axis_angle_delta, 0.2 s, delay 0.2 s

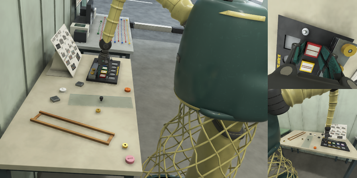R 559 -561 35, 0 0 -100, 100 -6 0, 52. Base. Camera 513 1062 835, -10 -87 -48, -99 5 13

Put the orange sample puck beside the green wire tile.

position: 0.0 0.1 0.3; rotation: 0.03 -0.92 0.39 0.1
base: 0.0 0.0 0.0
